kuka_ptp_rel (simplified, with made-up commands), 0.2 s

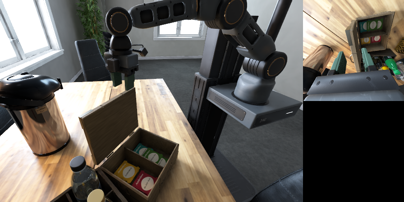R joints 95 49 53 -1 78 -45, 5 -596 1066, -2 -2 -100, 76 65 -3, 44. Torso joints 540. Camera 464 -658 1261, -81 30 -50, 34 94 1

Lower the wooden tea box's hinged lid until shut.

PTP_REL {A1 0.01, A2 0.39, A3 1.96, A4 -0.02, A5 -2.33, A6 0.29}
